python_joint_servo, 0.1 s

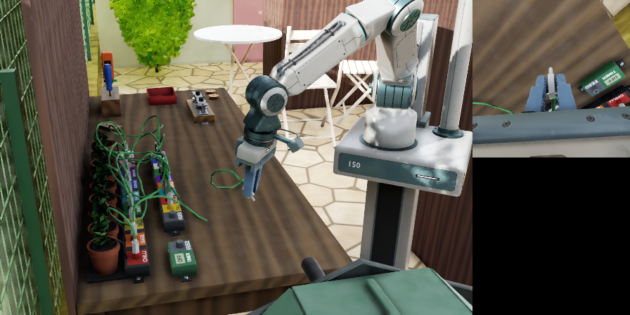R joints -11 44 -42 91 24 53 55, 591 -200 150, -1 -16 -99, 100 -2 0, 15. Torso joints 562. Base. Camera 1598 255 699, -83 -40 -39, -44 90 0
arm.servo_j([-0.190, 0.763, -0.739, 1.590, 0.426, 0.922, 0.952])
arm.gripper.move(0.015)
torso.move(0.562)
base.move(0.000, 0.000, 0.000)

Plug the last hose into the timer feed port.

arm.servo_j([-0.199, 0.816, -0.757, 1.545, 0.342, 0.805, 0.867])
arm.gripper.move(0.000)
